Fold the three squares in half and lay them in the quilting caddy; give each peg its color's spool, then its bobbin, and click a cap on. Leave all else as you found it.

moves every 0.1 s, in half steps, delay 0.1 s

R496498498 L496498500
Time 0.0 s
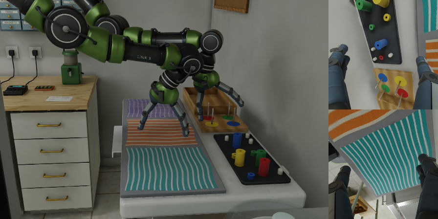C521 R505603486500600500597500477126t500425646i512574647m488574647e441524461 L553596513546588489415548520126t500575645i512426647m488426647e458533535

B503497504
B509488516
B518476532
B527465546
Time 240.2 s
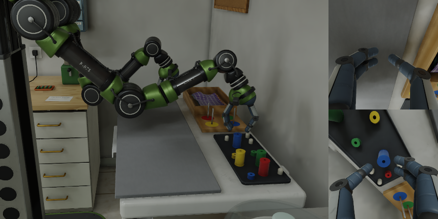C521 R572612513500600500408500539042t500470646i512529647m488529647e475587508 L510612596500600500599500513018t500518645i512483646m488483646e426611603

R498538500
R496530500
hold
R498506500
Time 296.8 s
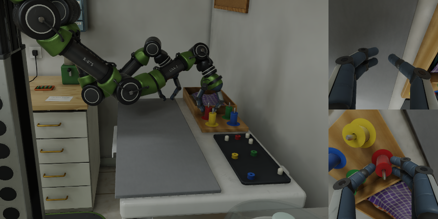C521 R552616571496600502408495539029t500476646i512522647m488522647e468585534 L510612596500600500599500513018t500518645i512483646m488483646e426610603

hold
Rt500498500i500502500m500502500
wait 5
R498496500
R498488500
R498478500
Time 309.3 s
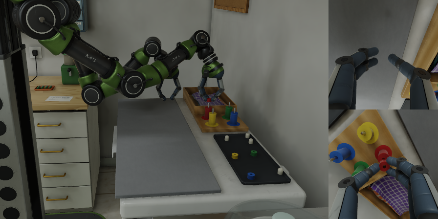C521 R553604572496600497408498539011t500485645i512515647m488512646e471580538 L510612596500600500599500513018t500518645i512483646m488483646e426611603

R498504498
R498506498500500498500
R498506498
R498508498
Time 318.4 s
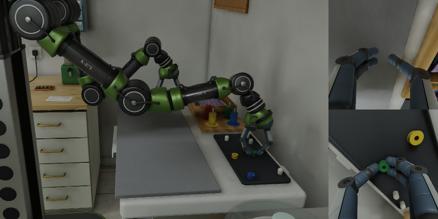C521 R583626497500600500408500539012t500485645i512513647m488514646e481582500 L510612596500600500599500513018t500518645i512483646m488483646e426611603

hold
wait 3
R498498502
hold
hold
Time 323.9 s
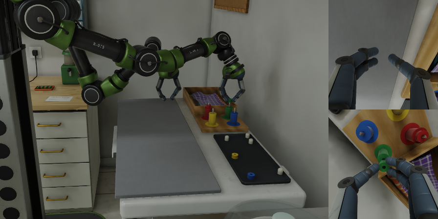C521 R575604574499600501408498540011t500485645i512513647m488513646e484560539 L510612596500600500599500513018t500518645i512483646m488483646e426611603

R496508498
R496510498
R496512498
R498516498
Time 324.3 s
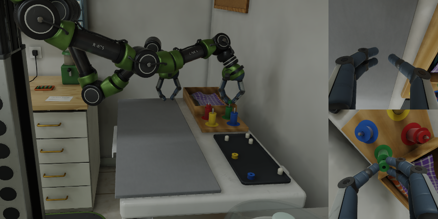C521 R575606574499600501408499540011t500485645i512513647m488513646e483561539 L510612596500600500599500513018t500518645i512483646m488483646e426611603

R498520498
R498520498
hold
R496506498
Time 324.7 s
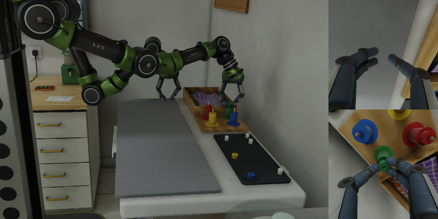C521 R575610574499600501408499540011t500485645i512513647m488513646e483561539 L510612597500600500599500513018t500518645i512483646m488483646e426611603

hold
hold
hold
Rt500504499i500496499m500497499
Rt500501500i500499500m500499500
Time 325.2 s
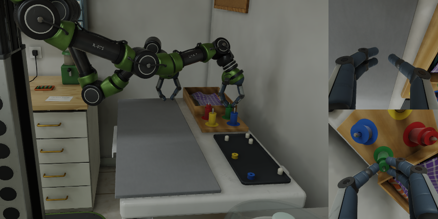C521 R575610574499600501408499540011t500485645i512513647m488513646e483561539 L510612597500600500599500513018t500518645i512483646m488483646e426611603

Rt500498500i500502500m500501500
Rt500497500i500503500m500503500
hold
hold
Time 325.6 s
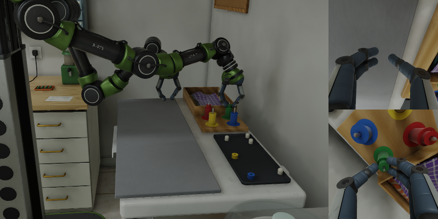C521 R575610574499600501408499540017t500482645i512516647m488516647e483561539 L510612596500600500599500513018t500518645i512483646m488483646e426611603

Rt500501500
Rt500501500i500502500m500501500
Rt500497500i500504500m500504500
hold
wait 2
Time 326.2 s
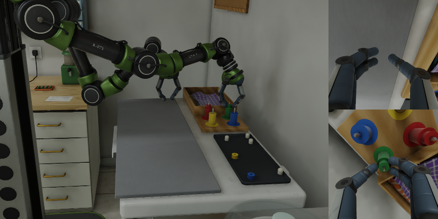C521 R575610574499600501408499540022t500480645i512519647m488519647e483561539 L510612596500600500599500513018t500518645i512483646m488483646e426611603

Rt500498500i500502500m500502500
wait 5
R498492498
R498486498
R498476498
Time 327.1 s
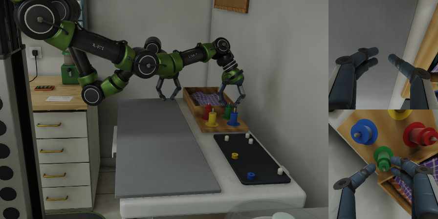C521 R575610574499600501408499540028t500477646i512522647m488522647e483561539 L510612596500600500599500513018t500518645i512483646m488483646e426611603

R496468498
R496464500
R496464500
R496474500
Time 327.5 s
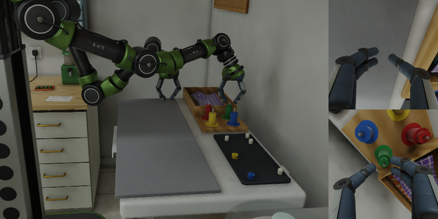C521 R575605574499600501408499540028t500477646i512522647m488522647e484561539 L510612596500600500599500513018t500518645i512483646m488483646e426611603

R498484498
hold
hold
hold
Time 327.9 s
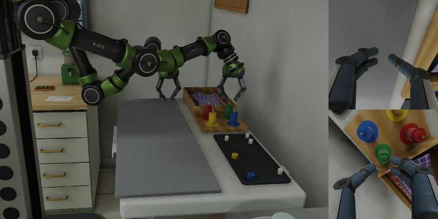C521 R575603574499600501408499540028t500477646i512522647m488522647e484560539 L510612596500600500599500513018t500518645i512483646m488483646e426611603

R497496488
R493492476
R492490460
R491488447
R489490435
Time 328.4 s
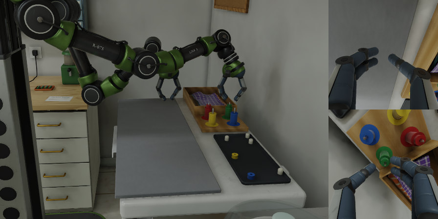C521 R574602571499600501408499540028t500477646i512522647m488522647e483562537 L510612597500600500599500513018t500518645i512483646m488483646e426611603

R488492425
R488494417
R487496409
R485498399
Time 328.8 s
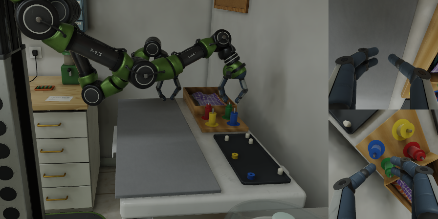C521 R573601560499600502408499540028t500477646i512522647m488522647e482570531 L510612596500600500599500513018t500518645i512483646m488483646e426611603

R486500393
R486500387
R484502385498500500500
R482502383
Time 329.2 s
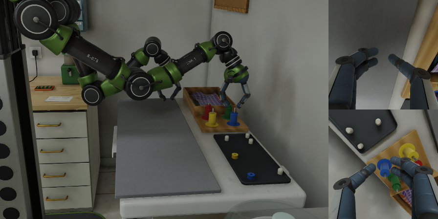C521 R571601542499600502408499540028t500477646i512522647m488522647e480578522 L510612596500600500599500513018t500518645i512483646m488483646e426611603

R482502383
R484502385
R486504389
R486504395
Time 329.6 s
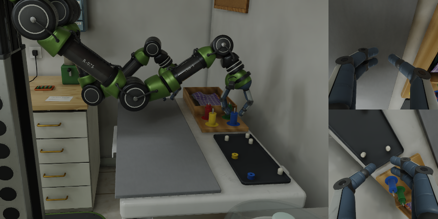C521 R569601523500600501408499540028t500477646i512522647m488522647e477584513 L510612596500600500599500513018t500518645i512483646m488483646e426611603

R487506401
R487518409
R486534417498498498500
R488548427
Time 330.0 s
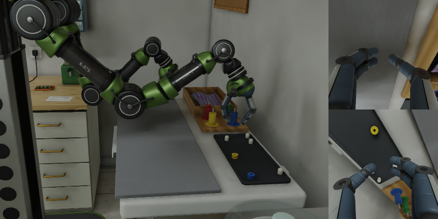C521 R567603506499600501408499540028t500477646i512522647m488522647e475587505 L510612596500600500599500513018t500518645i512483646m488483646e426611603

R489558437
R493558452
R494556466
R495550478
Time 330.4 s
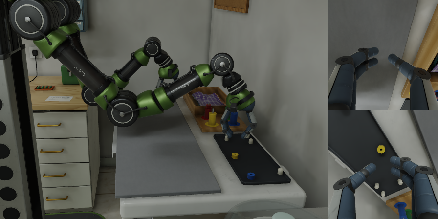C521 R566613494500600500408500539028t500477646i512522647m488522647e470593499 L510611596500600500599500513018t500518645i512483646m488483646e426610603

R497544488
R496538494
R496534498
R498528500
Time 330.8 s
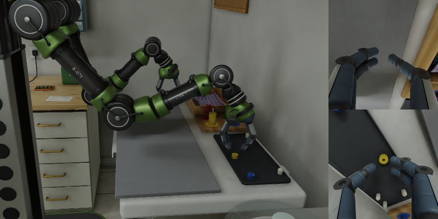C521 R566621492500600500408500539028t500477646i512522647m488522647e468595498 L510612596500600500599500513018t500518645i512483646m488483646e426610603

R498522500
R498518500
R498516500
R498512500
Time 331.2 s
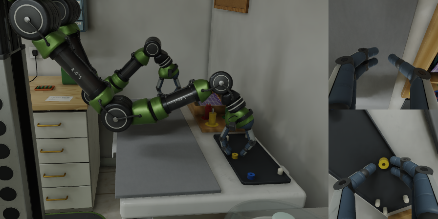C521 R566624492500600500408500539028t500477646i512522647m488522647e467595498 L510612596500600500599500513018t500518645i512483646m488483646e426610603

R498508502
hold
Ri500502500
Ri500504501
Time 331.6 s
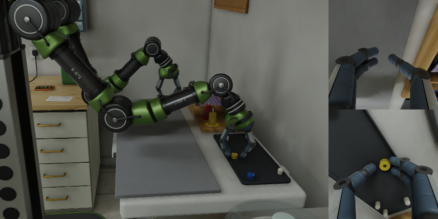C521 R566626492500600500408500539026t500477646i512519646m488522647e467596498 L509611596500600500599500513018t500518645i512483646m488483646e426610603

Rt500505500i500497501m500495500
hold
Rt500505500m500495500
Rt500505500i500496500m500495500
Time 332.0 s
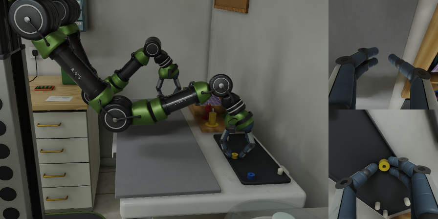C521 R566626492500600500408500539020t500481646i512517647m488518647e467596498 L510612596500600500599500513018t500518645i512483646m488483646e426611603

Rt500505500i500495500m500495500
Rt500505500i500495500m500495500
Rt500501500i500499500m500495500
Rt500502499i500498499m500499499
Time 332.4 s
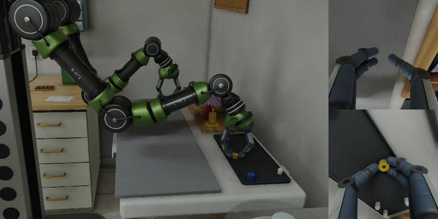C521 R566626492500600500408500539014t500483646i512514647m488514647e466596498 L510611596500600500599500513018t500518645i512483646m488483646e426610603

Rt500506497i500496498m500497498
R498500500t500509497i500493498m500496498
Rt500511496i500492497m500494498
hold
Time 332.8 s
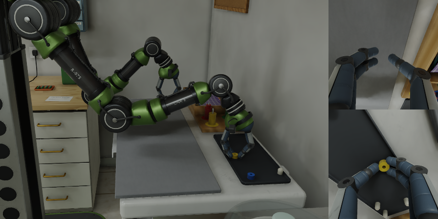C521 R566626492500600500408500539012t500485645i512514647m488513646e466596498 L510612596500600500599500513018t500518645i512483646m488483646e426610603

Rt500509497m500493498
Rt500508497
Rm500494498
hold
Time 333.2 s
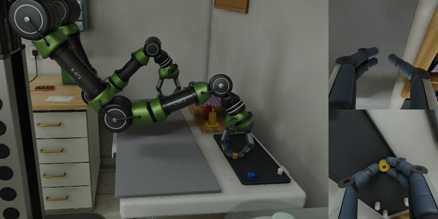C521 R566626492500600500408500539011t500485645i512514647m488512646e466596498 L510612596500600500599500513018t500518645i512483646m488483646e426610603

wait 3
R498500502
hold
hold
R500488502
R500476502
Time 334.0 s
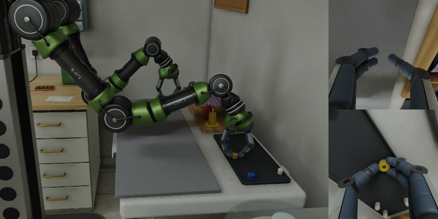C521 R566626492500600500408500539011t500485645i512514647m488512646e466596498 L510611596500600500599500513018t500518645i512483646m488483646e426610603

R500458502
R498448504
R495438512
R495432524500500502500
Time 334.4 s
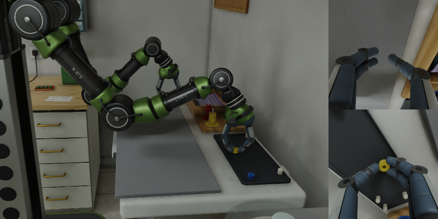C521 R566620492500600500408500539011t500485645i512514647m488512646e468595498 L510612596500600500599500513018t500518645i512483646m488483646e426610603

R492430540
R489430555
R486434571
R484440583
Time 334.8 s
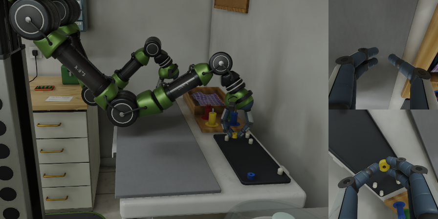C521 R565609499500600500408500539011t500485645i512514647m488512646e471592501 L510612596500600500599500513018t500518645i512483646m488483646e426610603

R481452591500500502500
R481460597
R481470601
R480476605502500502500
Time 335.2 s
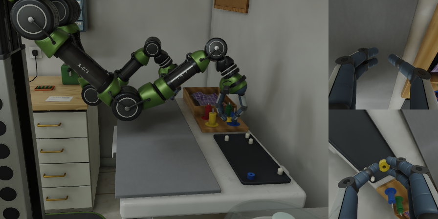C521 R562601514499600500408499539011t500485645i512514647m488512646e473590508 L510612596500600500599500513018t500518645i512483646m488483646e426610603

R480482605
R482486605502500502500
R481490601
R483494597
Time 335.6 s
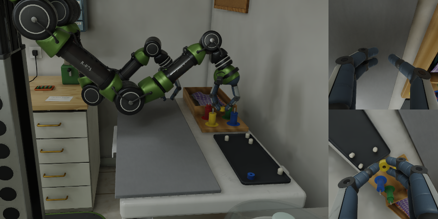C521 R559598531498600501408498539011t500485645i512514647m488512646e473588516 L510612596500600500599500513018t500518645i512483646m488483646e426610603

R483500591
R484504583500500502500
R484508571
R487510559
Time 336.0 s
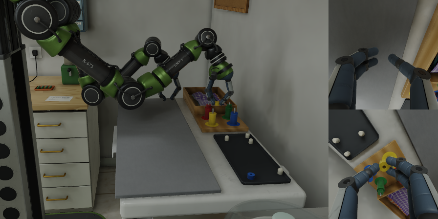C521 R556598547497600500408497539011t500485645i512514647m488512646e472586524 L510612596500600500599500513018t500518645i512483646m488483646e426610603

R490514546
R494520530
R495520518
R498518506
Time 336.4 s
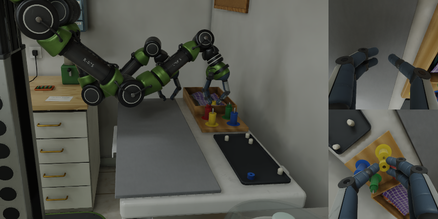C521 R555601554497600500408497539011t500485645i512514647m488512646e471585528 L510612596500600500599500513018t500518645i512483646m488483646e426610603

R498512502
R498508498
hold
hold
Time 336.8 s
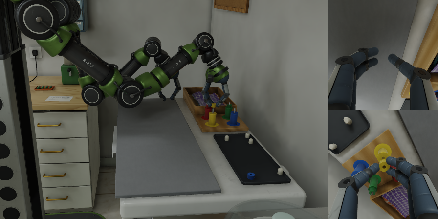C521 R555603555497600500408497539011t500485645i512514647m488512646e471586528 L510612596500600500599500513018t500518645i512483646m488483646e426610603

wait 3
R498500500
R496502498
hold
R496504498498500498500
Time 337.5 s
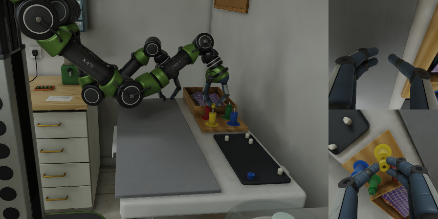C521 R555604555497600501408497539011t500485645i512514647m488512646e470586528 L510612596500600500599500513018t500518645i512483646m488483646e426610603

R498504498
R498506500
R498508500
R498510500
